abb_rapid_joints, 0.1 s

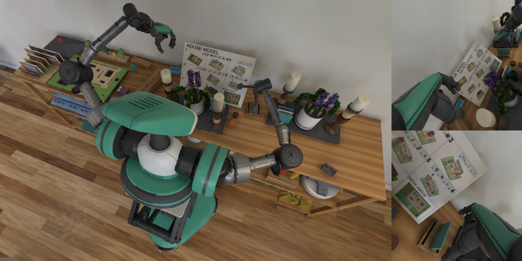R joints 91 61 -69 100 62 -71 25, 618 -287 931, 4 -15 -99, 98 19 1, 72, tips 15 -12 123, 15 106 124, 6 44 74, -10 40 66, -21 39 59. L joints 150 53 -97 95 109 -81 19, 509 176 1200, 4 -1 -100, -89 46 -4, 38, tips 15 -21 124, 24 -73 125, 6 -74 125, -10 -40 66, -22 -39 59. Torso joints 173. Base. Camera -168 -256 1815, 45 20 -87, 37 -93 -2
T_ROB_R: MoveAbsJ [90.6,61.0,-68.8,99.7,62.3,-70.8,24.8], vmax, fine, tool0;
T_ROB_R: g_MoveTo 72.2;
T_ROB_R: Set_thumb [15.5,-12.4,122.9];
T_ROB_R: Set_index [15.2,105.6,123.7];
T_ROB_R: Set_middle [6.5,44.0,73.7];
T_ROB_R: Set_ring [-10.2,40.2,66.3];
T_ROB_R: Set_little [-21.3,39.3,59.3];
T_ROB_L: MoveAbsJ [149.9,52.9,-97.1,95.4,109.1,-80.5,19.2], vmax, fine, tool0;
T_ROB_L: g_MoveTo 37.9;
T_ROB_L: Set_thumb [15.2,-20.5,124.2];
T_ROB_L: Set_index [23.9,-73.4,125.0];
T_ROB_L: Set_middle [6.4,-73.5,125.3];
T_ROB_L: Set_ring [-9.7,-40.5,66.3];
T_ROB_L: Set_little [-21.6,-39.3,59.3];
Set_torso [173.3];
Set_base [0.0,0.0,0.0];

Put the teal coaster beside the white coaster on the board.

T_ROB_R: MoveAbsJ [88.9,61.1,-70.2,99.2,60.8,-68.9,25.6], vmax, fine, tool0;
T_ROB_R: g_MoveTo 72.0;
T_ROB_R: Set_thumb [15.4,-12.5,123.3];
T_ROB_R: Set_index [15.3,105.8,123.7];
T_ROB_R: Set_middle [6.5,44.0,73.8];
T_ROB_R: Set_ring [-10.3,40.2,65.6];
T_ROB_R: Set_little [-21.7,39.6,59.1];
T_ROB_L: MoveAbsJ [149.8,52.9,-97.2,95.5,109.1,-80.4,19.2], vmax, fine, tool0;
T_ROB_L: Set_thumb [15.3,-20.4,124.1];
T_ROB_L: Set_index [23.9,-73.2,125.0];
T_ROB_L: Set_middle [5.9,-73.0,125.3];
T_ROB_L: Set_ring [-9.8,-40.8,65.9];
T_ROB_L: Set_little [-21.2,-39.4,59.5];
